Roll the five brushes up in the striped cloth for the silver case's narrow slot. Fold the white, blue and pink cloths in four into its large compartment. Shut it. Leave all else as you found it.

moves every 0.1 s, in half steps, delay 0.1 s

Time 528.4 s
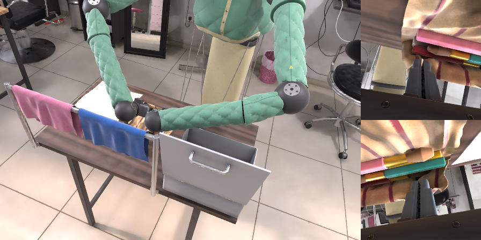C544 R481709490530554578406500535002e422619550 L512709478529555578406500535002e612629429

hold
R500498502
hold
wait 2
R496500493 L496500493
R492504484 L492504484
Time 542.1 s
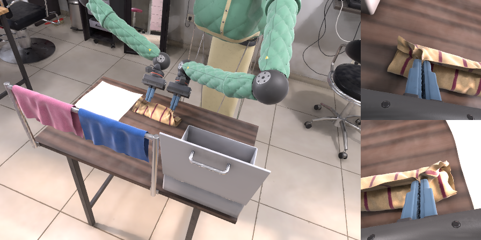C544 R482710498474565429406500535002e401625602 L512710486473565429407500536002e592622430

R502506510493502504500 L510508508492498502500
R500502508 L509504504
hold
hold
hold
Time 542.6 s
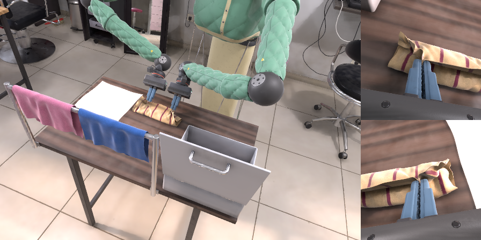C544 R483712499473562426406501535002e402629604 L513712487472562427407500536002e590626431

hold
hold
R498496500500502502514 L506498499498498500514
Re498494492
hold
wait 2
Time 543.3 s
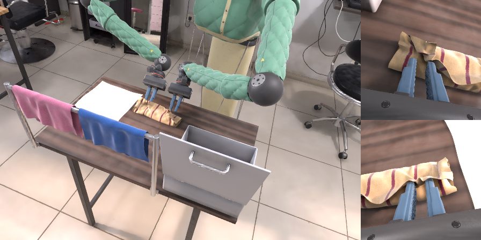C544 R482712499472562426406500535016e402628604 L514712487472561426406500535016e590626431

hold
hold
R502498500
R503498497
L504498499
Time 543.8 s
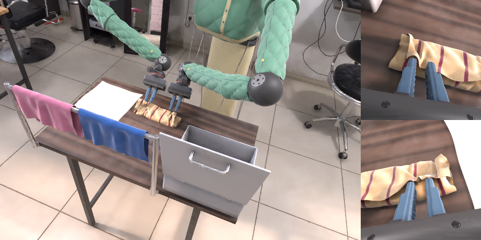C544 R482712499472562427406500535016e402628604 L514712487472561426406500535016e590626431

hold
hold
hold
hold
R508490515 L508490516
R514482530 L514482530501502498500e490500502
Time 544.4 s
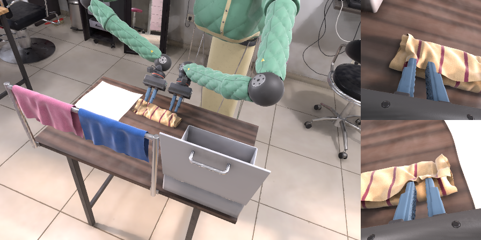C544 R482712499472562427406500535016e402628603 L514712487472561426406500535016e590626431

R514478531502496501500 L514476531503504495500e490492501
R510474524509494502500 L512474522504506493500e497482495
R505472519516490504500 L514472515507508488500e505472488
R500470516520488507500 L517470508512512482500e513462484
R492466517525484508500e480430487 L520468505513516478500e521450476
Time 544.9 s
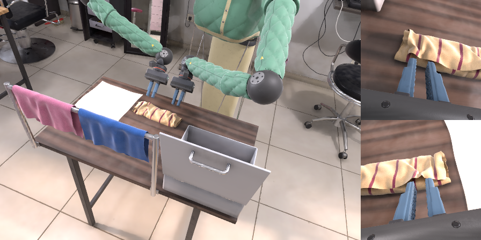C544 R484706506474566429405496531016e400624606 L517706493473565429408504539016e589624431

R488466518529482507500e480422487 L524468504514518476500e525446477
R486470516527480508500e482422488 L523470500514518476500e526444479
R487472514527478508500 L521472501514520476500e524442479
R486474510525476508500 L518474497513526478500e526438481
R487476505521474509500 L515476494512528481500
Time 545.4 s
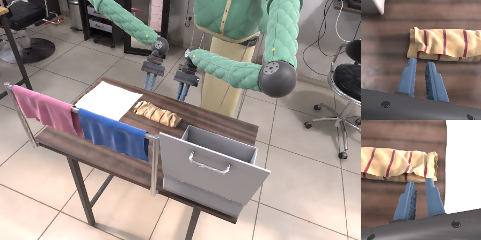C544 R481699510480579442402484512016e395605604 L522699494478579443418517555016e594610425

R486478502521472509500 L514478490510528481500
R485478500520472507500e495448497 L514480490510528481500
R484478500520470507500e496460507 L514480488510528481500
R483478498520470507500e499456496 L513480486510528481500
R483480496521472509500 L511480487510528481500
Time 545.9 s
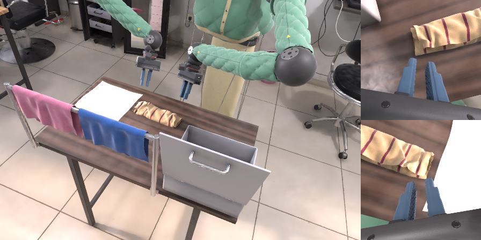C544 R477694510486587452403477487016e393590604 L525694492479587455437523574016e601595421

R484482494521472509500e499454482 L511482485510530481500
R486486493520472507500e501474489 L510486483510528481500e516442496
R486488493520470507500e501472481 L509488485510528481500
R486490493518472508500e504476476 L505490486510528481500e504468501
R488494495518470508500e503488481 L507494486510530481500e524480498
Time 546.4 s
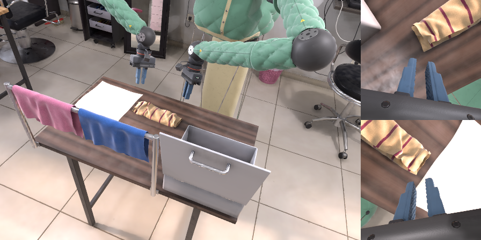C544 R472690509491594466413476457016e393579601 L527690488484593468463525589016e606579420

R492496492516470504500e504490483 L505496486511530487500e540500496
R496496491514470498500e503492487 L501496487513530493500e544498495
R498498490511468493500e506478484 L499500490514532498500e538492496
R498498490510468491500e504476484 L497498488513532501500e536486497
R497498488510470491500e502498491 L499500490513530501500e545504497
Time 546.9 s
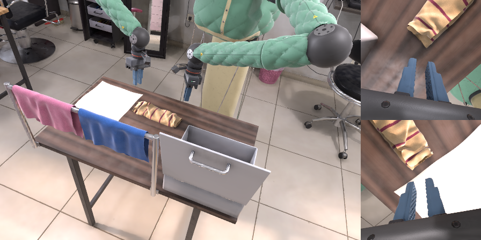C544 R469689506498598479431483429016e394575598 L527689484488598483495517598016e615576419

R497498488508472490500e496522501 L497498488513528501500e550522495
R498500490508474490500e501516496 L498500490511526501500
R498500492506476492500 L498500490511524501500
R498500490505478495500 L498500492509522502500
R499502494505482495500 L499500494509518502500
